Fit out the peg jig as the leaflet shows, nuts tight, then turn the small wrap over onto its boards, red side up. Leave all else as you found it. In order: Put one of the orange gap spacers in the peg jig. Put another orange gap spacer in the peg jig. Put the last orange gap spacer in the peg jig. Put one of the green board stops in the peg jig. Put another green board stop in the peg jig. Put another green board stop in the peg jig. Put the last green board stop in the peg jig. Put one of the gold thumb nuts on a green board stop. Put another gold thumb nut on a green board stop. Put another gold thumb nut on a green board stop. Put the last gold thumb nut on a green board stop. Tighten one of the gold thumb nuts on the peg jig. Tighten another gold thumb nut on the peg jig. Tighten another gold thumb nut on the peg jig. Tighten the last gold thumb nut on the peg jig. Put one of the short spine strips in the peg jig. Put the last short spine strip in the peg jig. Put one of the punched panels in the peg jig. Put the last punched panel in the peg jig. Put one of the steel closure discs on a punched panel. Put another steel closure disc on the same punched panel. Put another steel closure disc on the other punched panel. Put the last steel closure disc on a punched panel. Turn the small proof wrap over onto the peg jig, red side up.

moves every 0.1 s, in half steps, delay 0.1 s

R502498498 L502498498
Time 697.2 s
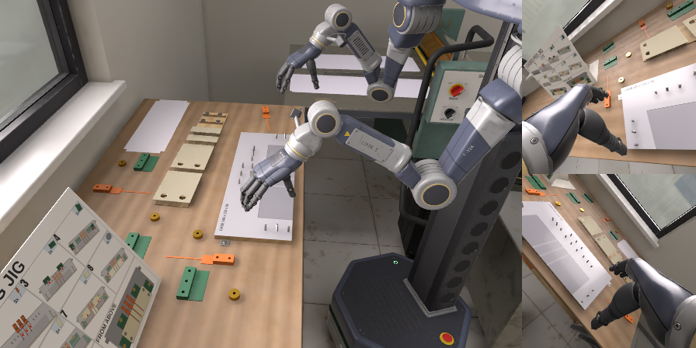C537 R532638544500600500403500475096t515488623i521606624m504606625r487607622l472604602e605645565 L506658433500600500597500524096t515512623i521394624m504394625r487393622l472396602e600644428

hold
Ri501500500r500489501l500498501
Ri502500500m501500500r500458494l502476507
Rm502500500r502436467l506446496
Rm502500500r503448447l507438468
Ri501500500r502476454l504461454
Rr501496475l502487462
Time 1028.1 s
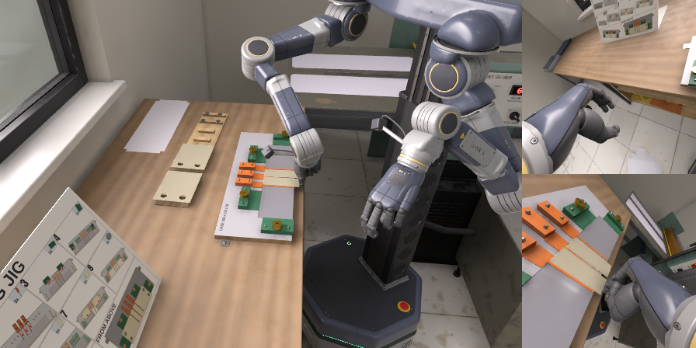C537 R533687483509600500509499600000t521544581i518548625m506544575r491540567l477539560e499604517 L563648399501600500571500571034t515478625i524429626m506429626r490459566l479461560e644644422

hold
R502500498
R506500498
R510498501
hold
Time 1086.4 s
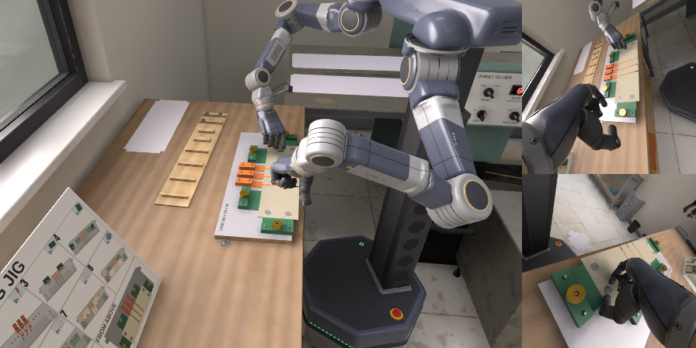C537 R514689532500600500542500409014t517526607i518566608m506545565r490542557l479541552e528603617 L521648423500600500541500409025t516481607i516426608m506456574r490460566l479461559e598629395

Rm500500506r500500504l500499502
R502496500m500500505r500500503l501498504
R502482500r500500502e494486498
R500468498r500500502l501499504e494474502
R491466489r500500502l500500502
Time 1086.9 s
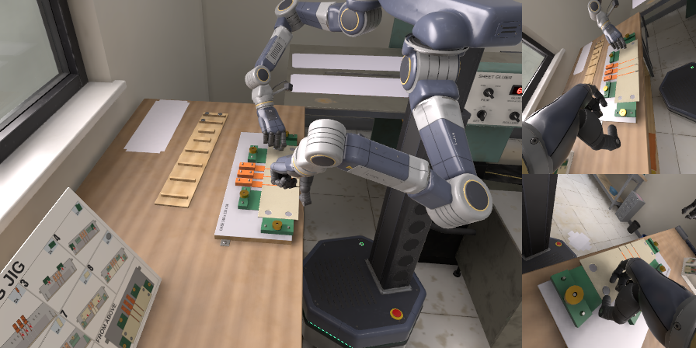C537 R514686532500600500542500409016t517525607i517569608m506543574r490541563l479539558e528602617 L521648423500600500541500409025t516481607i516426608m506456574r490460566l479461559e598629395

R480474478r500500502
R476482474
R480490478r500499501
R489494487
hold
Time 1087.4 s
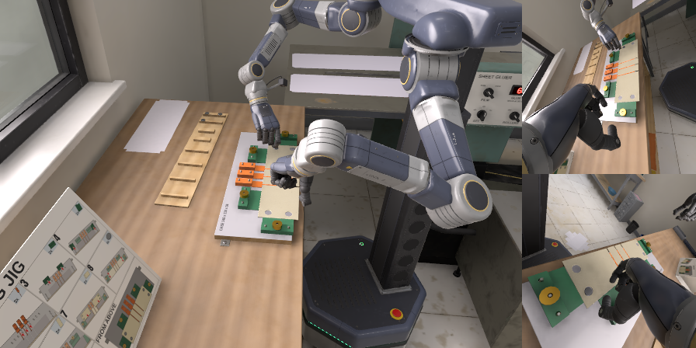C537 R508681527500600500542500409016t517525607i517569608m506543574r490540566l478539559e524599614 L521648423500600500541500409025t516481607i516426608m506456574r490460566l479461559e597629395

R502498500500500500500
R502500502
hold
hold
R515508513496508498500
R528516524492516497500
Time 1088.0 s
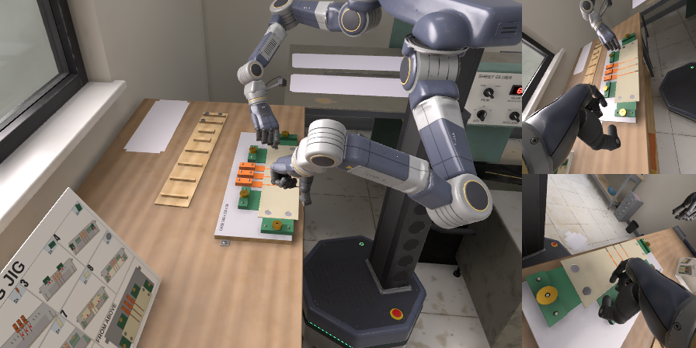C537 R508681527500600500541500409016t517525607i517569608m506543574r490540566l478539559e523599613 L521648423500600500541500409025t516481607i516426608m506456574r490460566l479461559e598629395

R532520527492520497500e545514536
R530524525492518497500e542514530
R519524516
R508520505498502500500
R502514498
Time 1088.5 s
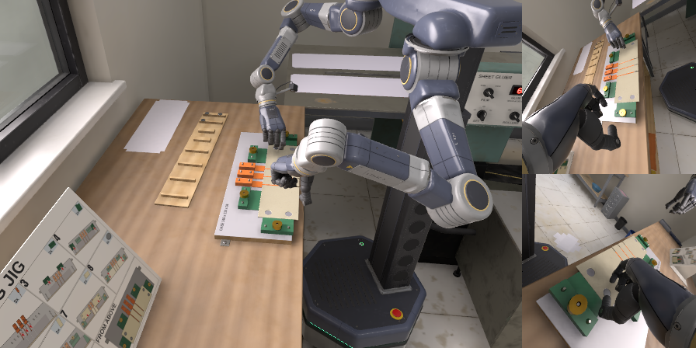C537 R515687532502600493529493404016t517525607i517569608m506543574r490540566l478539559e534604621 L521648423500600500541500409025t516481607i516426608m506456574r490460566l479461559e598629395

R500508496
R502502494
R503500492
R502498496
R502494502
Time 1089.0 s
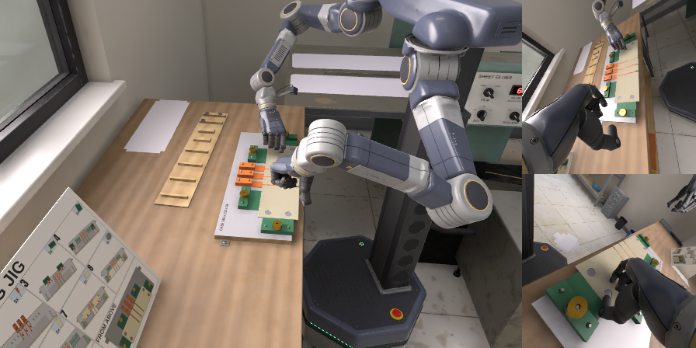C537 R515689530502600493529493404016t517525606i517569608m506543574r490540566l478539559e533605620 L521648423500600500541500409025t516481607i516426608m506456574r490460566l479461559e597629395

R500482506506500502500
R494470505510500503500
R482470495508500503500
R473474484506500502500e468472479
R471482482
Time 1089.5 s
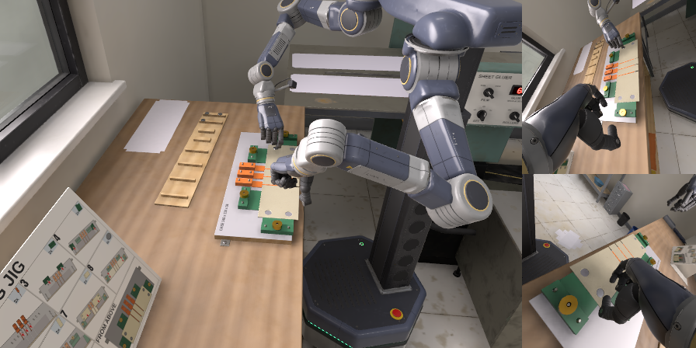C537 R512683530500600499529499404016t517525607i517569608m506543574r490540566l478539559e530600619 L521648423500600500541500409025t516481607i516426608m506456574r490460566l479461559e597629395

R475490482
R487496489
R496498498
hold
hold
hold
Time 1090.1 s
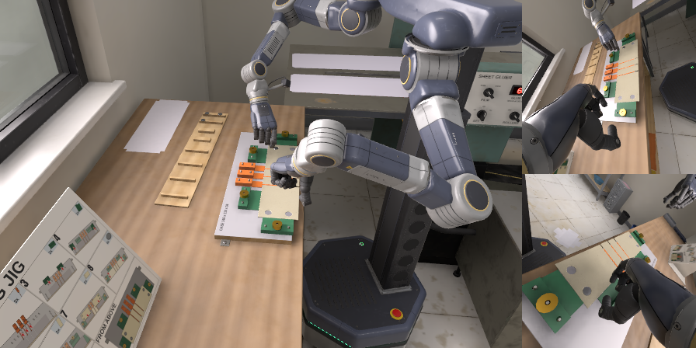C537 R507681527500600500529500404016t517525607i517569608m506543574r490540566l478539559e525598615 L521648423500600500541500409025t516481607i516426608m506456574r490460566l479461559e598629395

R502480500
R500458504
R491448517500504500500e511464515
R477448534500506500500
R461466557500510500500
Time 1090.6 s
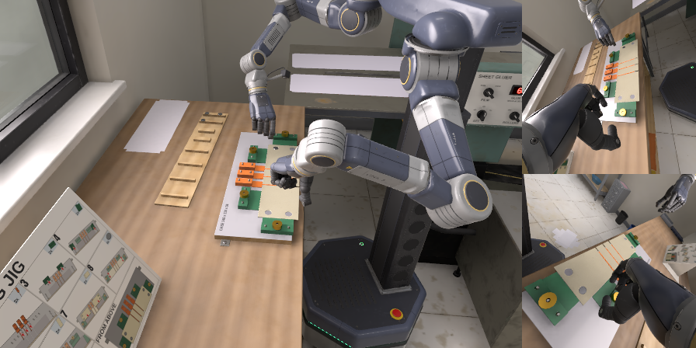C537 R505672530500600500527500404016t517525607i517569608m506543574r490540566l478539559e527593617 L521648423500600500541500409025t516481607i516426608m506456574r490460566l479461559e598629395

R448488576500514500500e538500529
R443500584500514500500e532504523
R443502586500512500500e529510518
R443500584500514498500e519508512
R443500582502514500500
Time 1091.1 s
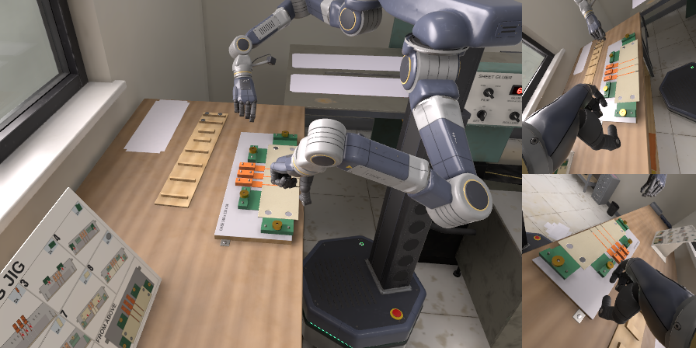C537 R490669551500600499515499401016t517525607i517569608m506543574r490540566l478539559e536592625 L521648423500600500541500409025t516481607i516426608m506456574r490460566l479461559e598629395

R443500582502514500500
R443498582500514500500e502510500
R443498584500514500500e492504495
R443500584502514500500e491504493
R443502582502514500500e485510489
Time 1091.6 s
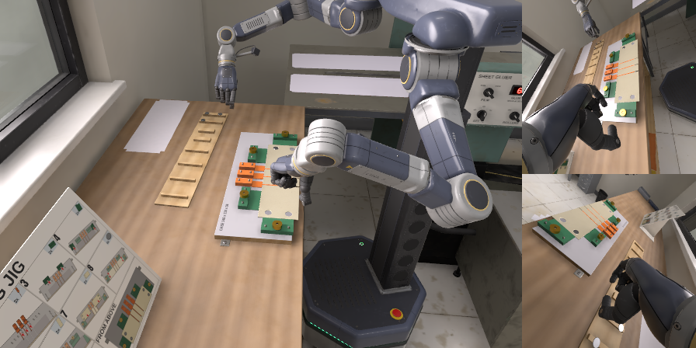C537 R474669574500600499501499400016t517525607i517569608m506543574r490540566l478539559e538594626 L521648423500600500541500409025t516481607i516426608m506456574r490460566l479461559e598629395

R445508578502514500500e475514482
R455530563502512502500e476524480
R468552546502508502500e474536476
R486554523e480536478
R498542506e489526485
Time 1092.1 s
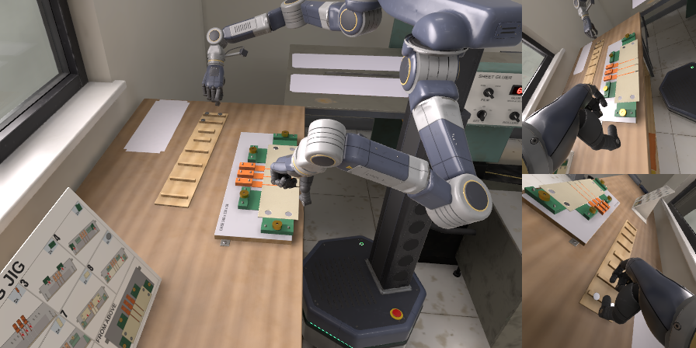C537 R461679592500600500490500400016t517525607i517569608m506543574r490540566l478539559e532602620 L521648423500600500541500409025t516481607i516426608m506456574r490460566l479461559e598629395

R502530500e493516489
R504518500500500500500
R502510500
R502510500
hold
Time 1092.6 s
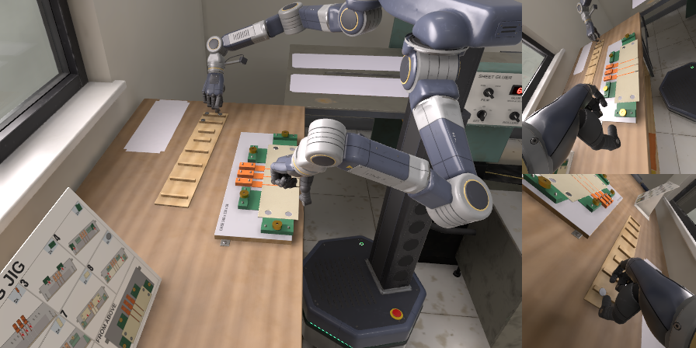C537 R461684592500600500491500400016t517525607i517569608m506543574r490540566l478539559e531605618 L521648423500600500541500409025t516481607i516426608m506456574r490460566l479461559e598629395

hold
R502498500
hold
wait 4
R502506500
R504512502
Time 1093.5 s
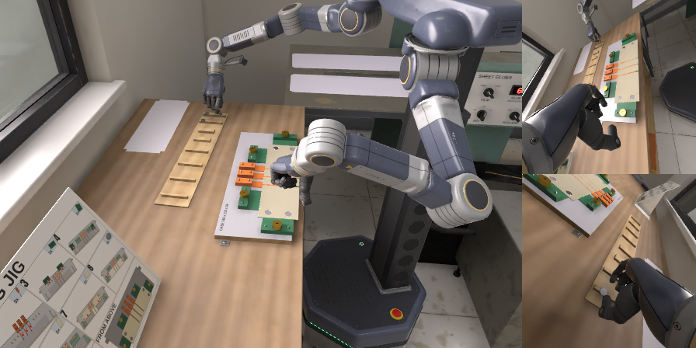C537 R461685592500600500491500400016t517525607i517569608m506543574r490540566l478539559e531606618 L521648423500600500541500409025t516481607i516426608m506456574r490460566l479461559e598629395

R504514502
R502514500
R502514498
R502512498
R502508500
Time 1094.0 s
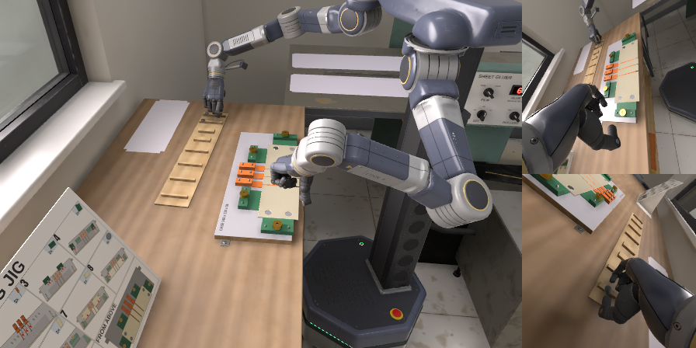C537 R461689592500600500490500400016t517525607i517569608m506543574r490540566l478539559e530609617 L521648423500600500541500409025t516481607i516426608m506456574r490460566l479461559e598629395

R502502500
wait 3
Rt500504500i500495500
Rt500505500
Ri501494500
Ri501494500
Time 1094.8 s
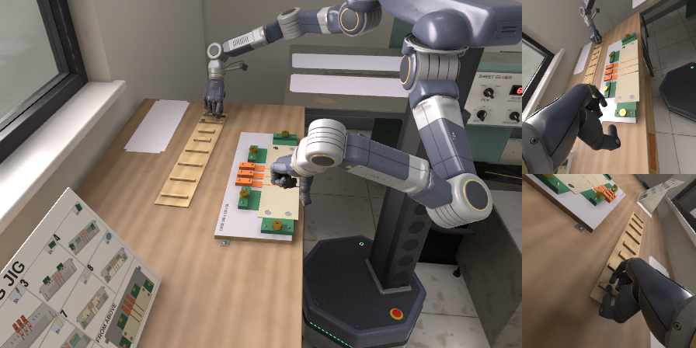C537 R461690592500600500491500400012t517528607i517565608m506543574r490540566l478539559e530609616 L521648423500600500541500409025t516481607i516426608m506456574r490460566l479461559e598629395

Ri501494500
Rt500501500i500494500
Ri500499499
Rt500501499i500498498
Rt501504498i501496497m500500497r500500497l501501498
